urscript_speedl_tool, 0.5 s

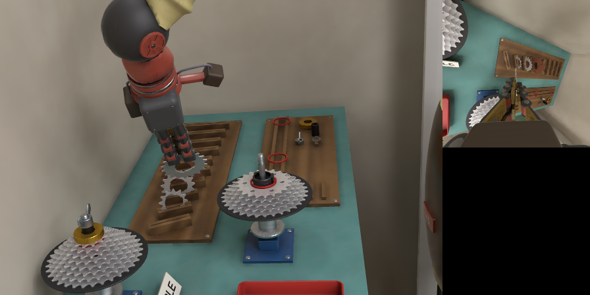R -115 408 858, 3 86 51, -13 -50 86, 1. Base. Camera 577, -5 43 90, 99 12 0

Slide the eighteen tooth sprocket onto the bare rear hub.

speedl(in_tool([-0.082, -0.047, -0.051, -0.65, -0.19, 0.22]), a=5)
rq_move(254)
set_base([0.000, 0.000, 0.000])
